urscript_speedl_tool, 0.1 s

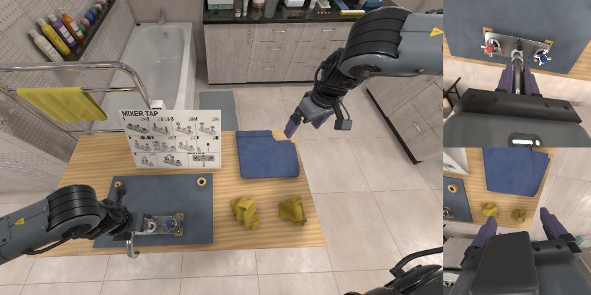R 256 432 310, 0 100 0, 94 0 35, 94. L -276 623 45, 0 100 0, 100 0 3, 22. Base. Camera 1636, 0 87 49, 100 0 0

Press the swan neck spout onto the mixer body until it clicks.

speedl(in_tool([0.000, 0.000, 0.000, 0.00, 0.00, 0.00]), a=5) # right
rq_move(0) # right
speedl(in_tool([0.000, 0.000, 0.030, 0.00, 0.00, 0.00]), a=5) # left
rq_move(255) # left
set_base([0.000, 0.000, 0.00])
